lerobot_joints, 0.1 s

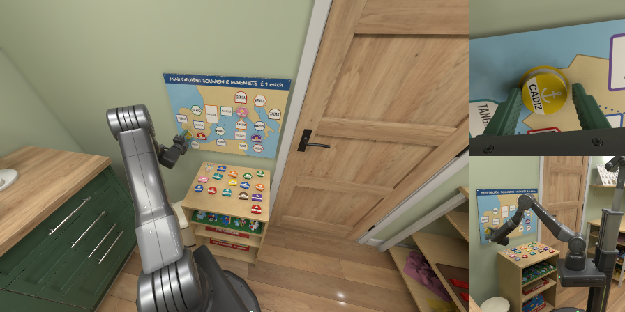R joints 15 61 72 44 -56 -119, 721 -363 217, 63 -77 5, -6 2 100, 56. Torso joints 451. Base. Head -40 40. Camera -102 -56 742, 59 -49 -64, -64 -77 0
{"j1.pos": 15.3, "j2.pos": 61.1, "j3.pos": 72.0, "j4.pos": 44.3, "j5.pos": -56.1, "j6.pos": -118.6, "grip.pos": 50, "t1.pos": 450.8, "forward.pos": 0.0, "left.pos": 0.0, "turn_left.pos": 0.0, "pan.pos": -40.0, "tilt.pos": 39.8}

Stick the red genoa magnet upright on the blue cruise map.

{"j1.pos": 15.6, "j2.pos": 59.8, "j3.pos": 71.5, "j4.pos": 46.9, "j5.pos": -52.1, "j6.pos": -121.3, "grip.pos": 58, "t1.pos": 450.9, "forward.pos": -0.1, "left.pos": -0.1, "turn_left.pos": 0.0, "pan.pos": -40.0, "tilt.pos": 39.8}
